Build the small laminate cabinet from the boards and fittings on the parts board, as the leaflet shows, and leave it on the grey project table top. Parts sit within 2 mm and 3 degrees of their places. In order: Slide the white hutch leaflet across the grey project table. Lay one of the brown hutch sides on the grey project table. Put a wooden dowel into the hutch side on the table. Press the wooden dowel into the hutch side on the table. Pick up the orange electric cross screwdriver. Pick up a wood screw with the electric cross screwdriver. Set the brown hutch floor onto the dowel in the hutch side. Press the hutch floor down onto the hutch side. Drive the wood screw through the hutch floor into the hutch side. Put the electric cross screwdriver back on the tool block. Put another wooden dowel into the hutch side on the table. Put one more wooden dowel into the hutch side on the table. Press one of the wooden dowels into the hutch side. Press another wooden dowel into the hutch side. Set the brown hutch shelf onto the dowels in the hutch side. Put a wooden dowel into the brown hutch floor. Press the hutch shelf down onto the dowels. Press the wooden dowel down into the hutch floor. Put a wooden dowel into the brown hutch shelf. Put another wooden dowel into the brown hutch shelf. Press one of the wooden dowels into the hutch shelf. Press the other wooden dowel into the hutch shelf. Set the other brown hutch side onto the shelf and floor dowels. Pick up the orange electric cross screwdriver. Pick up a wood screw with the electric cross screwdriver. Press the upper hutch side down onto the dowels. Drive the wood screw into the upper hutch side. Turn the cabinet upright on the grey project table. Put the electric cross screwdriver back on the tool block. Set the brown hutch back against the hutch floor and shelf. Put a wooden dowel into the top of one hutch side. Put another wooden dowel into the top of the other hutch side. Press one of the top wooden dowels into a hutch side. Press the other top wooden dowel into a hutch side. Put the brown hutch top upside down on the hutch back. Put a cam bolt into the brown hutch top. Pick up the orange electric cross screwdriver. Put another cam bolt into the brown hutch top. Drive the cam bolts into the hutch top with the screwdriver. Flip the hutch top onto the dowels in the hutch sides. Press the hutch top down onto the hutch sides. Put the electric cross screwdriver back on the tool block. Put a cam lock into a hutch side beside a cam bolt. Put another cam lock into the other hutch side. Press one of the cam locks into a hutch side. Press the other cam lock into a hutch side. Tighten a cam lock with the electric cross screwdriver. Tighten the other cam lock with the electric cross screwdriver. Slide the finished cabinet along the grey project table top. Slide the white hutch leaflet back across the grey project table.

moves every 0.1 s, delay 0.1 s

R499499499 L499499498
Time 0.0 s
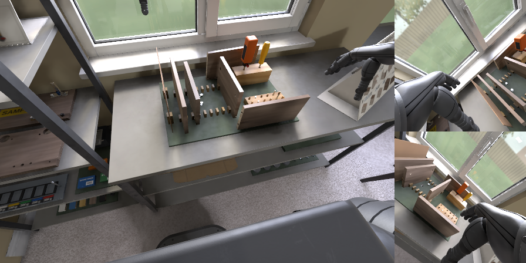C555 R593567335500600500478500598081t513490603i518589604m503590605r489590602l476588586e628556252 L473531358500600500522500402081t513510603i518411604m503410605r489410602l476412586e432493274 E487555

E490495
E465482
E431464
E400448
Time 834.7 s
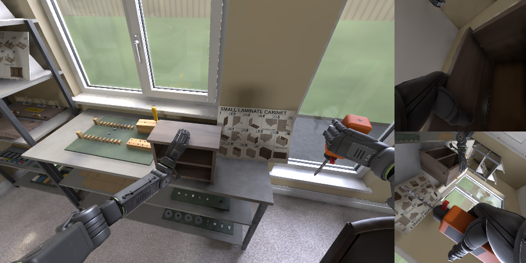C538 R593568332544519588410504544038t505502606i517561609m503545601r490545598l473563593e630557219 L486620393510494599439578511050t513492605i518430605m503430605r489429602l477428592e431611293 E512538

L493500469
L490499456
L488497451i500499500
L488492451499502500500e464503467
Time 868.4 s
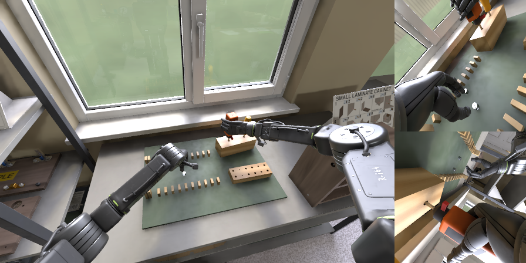C543 R537625400471529591406506467048t505497604i516565609m503550602r490550599l473568593e589567309 L487647358500600500487500401028t512481604i520441606m505440605r492466556l482468550e435607276 E488542

Rt508492499i501512498m501527502r501520502l501514494
Rt507494498i501512500m501512500r500515500l503502499
Rt502498500i500506501m500502501l503497501
Rt499501500l502497502
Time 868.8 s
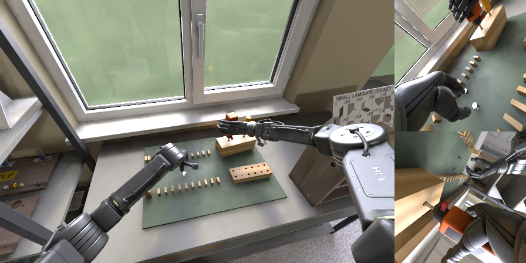C543 R537625400471529591406506468080t514489603i517580605m503582605r490578602l475585587e589567309 L487647359500600500487500401028t512481604i520441606m505440605r492466556l482468550e436607276 E488542

Rl501498501
Rt499521504i500489501m500494500l500501500
Rt501545501i500477500m500488499
Rt503555494i500473499m500486499l499501500
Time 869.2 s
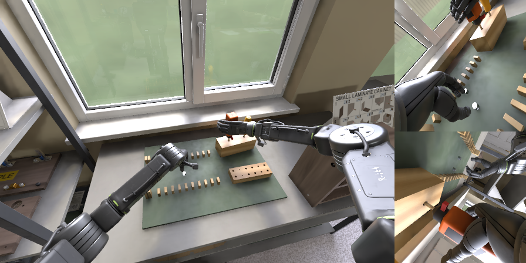C543 R537625400471529591406506468073t513494604i517579606m503580605r489582602l477582589e590567309 L487647359500600500487500401028t512481604i520441606m505440605r492466556l482468550e436607276 E488542

Rt502534495i500484498r500492500l500499501
Rt502530487i500481495m500481498r500487500l500499501
Rt500521490m501481498r500483500l501499500
Rt499511495i500486498m500488500r500483500l501500500
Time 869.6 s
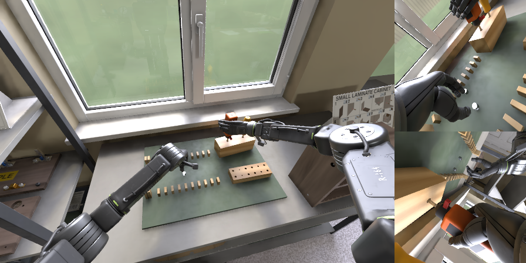C543 R538625401471529591406507468029t514521606i517561605m503563604r489574602l476584588e589567309 L487647359500600500487500401028t512481604i520441606m505440605r492466556l482468550e435607276 E488542

Rt498506498i500492499m500498501r500483500l501499501
Rt497505499i500496500m500502501r500486500
Rt497503500i500497500m500503501l500501500
R501499494l500502499 L500503499
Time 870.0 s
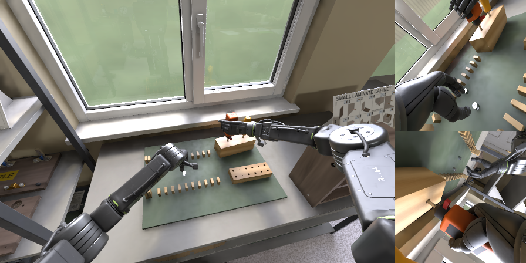C543 R537625400471529591406506468025t514518604i517558606m503552604r489554602l477583588e590568309 L487647358500600500487500401028t512481604i520441606m505440605r492466556l482468550e436607276 E488542

R504499486t498503499e510495495 L500510499
R506498477i500497499l501500500e518493491 L500517498
R508498472t499504499 L500520498
R509498469500500500500t500504500 L500519498500500499500
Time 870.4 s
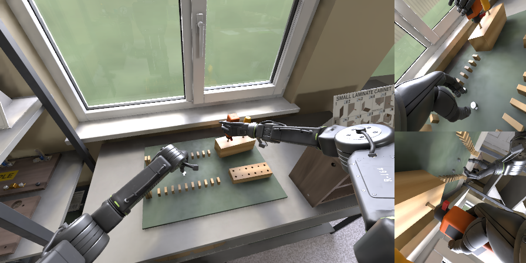C543 R538625397471529591406506468029t513515605i517559606m503554605r489550602l477584588e593566307 L487650358500600500487500401028t512481604i520441606m505440605r492466556l482468550e436607276 E488542

R509499469t499503500 L500516498
R509499469m500501500 L499515498
R509499470 L499515499500500500500
R507498474 L499512499
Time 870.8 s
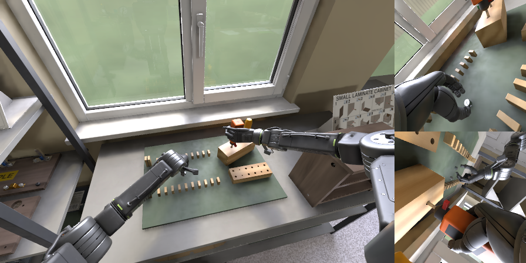C543 R541625388471528591405506468029t513515605i517559606m503555605r489550602l477584588e601565301 L487656358500600500487500401028t512481604i520441606m505440605r492466556l482468550e437609275 E488542

R505499483 L500507499
hold
hold
hold
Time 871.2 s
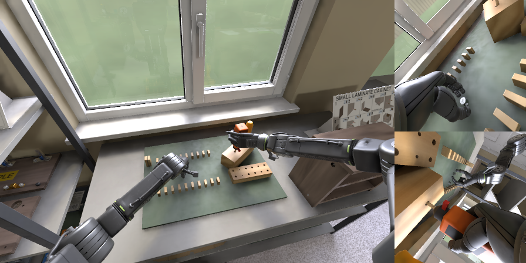C542 R544625382471528591405506468029t513515605i517558606m503555605r489550602l477584588e606565297 L487660358500600500487500401028t512481604i520441606m505440605r492466556l482468550e438609275 E488542

L499499498
Lt500498500i500503500m500502500
Lt500492500i500509500m500508500
Lt500490500i500509500m500509500
Lt501495499i500503499m500502499r500500499l501499499
